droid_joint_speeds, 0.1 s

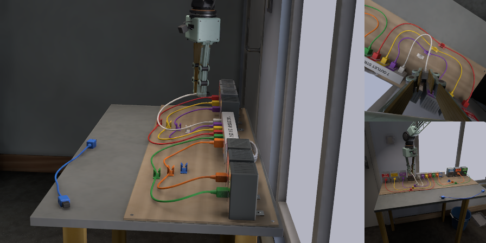R joints -40 61 64 0 55 17, 799 640 952, 0 0 -100, -38 93 0, 21. Torso joints 222. Base. Camera 820 -1160 1330, -4 96 -27, 100 5 3

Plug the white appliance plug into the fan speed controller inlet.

[0.01, 0.16, -0.11, -0.03, -0.02, 0.70, 1.00, 0.000, 0.000, 0.000, 0.00]
